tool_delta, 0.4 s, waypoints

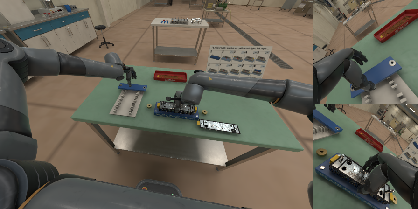R 119 476 410, -8 100 3, 11 -2 99, 57, tips 16 6 124, 27 80 125, 6 80 125, -15 79 121. L -176 451 615, 7 100 0, -16 1 -99, 71, tips 17 -3 123, 28 -90 125, 6 -91 125, -17 -90 121. Base. Camera 542, 0 75 66, 100 0 0

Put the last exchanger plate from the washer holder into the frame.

R493496459500500502513t501497500i501509500m500510500r499510500 L500500500500500500501t500500500i500500500m500501500r500500500 B500500500
